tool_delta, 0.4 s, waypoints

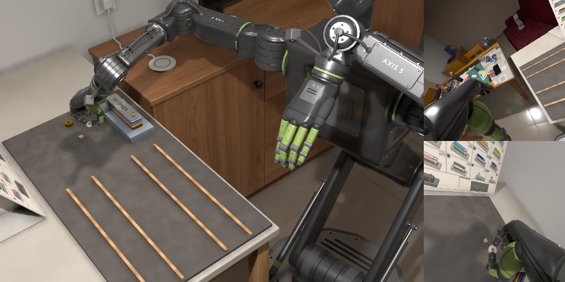R -415 1043 1304, 0 100 2, -94 -1 35, 8, tips 18 27 107, 18 56 109, 7 44 68, -10 41 60, -21 41 55. L 126 755 856, 0 100 0, 67 0 74, 96, tips 15 12 123, 21 -106 124, 4 -106 125, -13 -107 122, -28 -104 102. Base. Camera 1945, -4 65 76, 100 6 0

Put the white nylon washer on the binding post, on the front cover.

R480466486500500464496t500501498i501496498m500500500r500500499l500500500 L500500500500500500500 B500500500
